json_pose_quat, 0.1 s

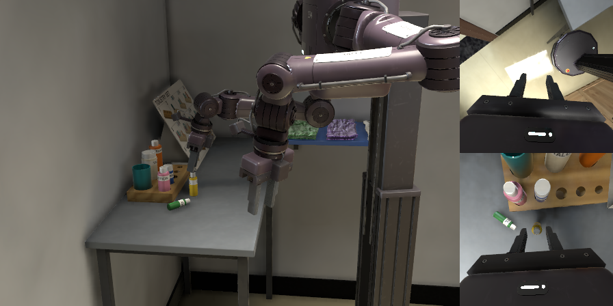R 450 -250 105, 25 -6 -97, -23 -97 0, 39. L 306 360 233, 11 -13 -98, -76 -65 0, 41. Base. Camera 440 1358 688, -7 -94 -32, -100 8 -2
{"right": {"position": [0.450, -0.250, 0.105], "rotation": [0.015, 0.985, -0.116, 0.130], "gripper": 0.039}, "left": {"position": [0.306, 0.360, 0.233], "rotation": [0.036, 0.904, -0.419, 0.080], "gripper": 0.041}, "base": [0.000, 0.000, 0.000]}

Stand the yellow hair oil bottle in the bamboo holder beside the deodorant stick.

{"right": {"position": [0.450, -0.250, 0.087]}}
